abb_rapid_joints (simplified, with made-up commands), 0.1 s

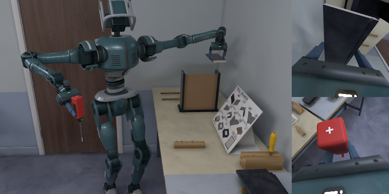R joints 89 110 -101 128 85 -34 -2, 390 -398 291, 68 25 -69, 34 -94 -1, 42. L joints 87 101 -68 66 -115 114 -72, 179 752 388, -27 16 -95, -51 -86 0, 95. Torso joints 475. Base. Camera 1569 -715 829, -80 48 -36, 52 86 -1
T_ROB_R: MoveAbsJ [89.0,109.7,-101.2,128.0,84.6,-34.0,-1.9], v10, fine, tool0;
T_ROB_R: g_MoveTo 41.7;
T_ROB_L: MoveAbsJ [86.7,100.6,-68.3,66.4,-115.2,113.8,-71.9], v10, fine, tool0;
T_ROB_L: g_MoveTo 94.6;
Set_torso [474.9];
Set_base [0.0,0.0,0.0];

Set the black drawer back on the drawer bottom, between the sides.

T_ROB_R: MoveAbsJ [89.0,110.0,-101.1,128.4,84.6,-33.9,-1.9], v400, fine, tool0;
T_ROB_R: g_MoveTo 32.0;
T_ROB_L: MoveAbsJ [86.7,100.7,-68.3,66.4,-115.2,113.8,-72.0], v400, fine, tool0;
T_ROB_L: g_MoveTo 84.8;
Set_base [51.1,-28.8,0.0];
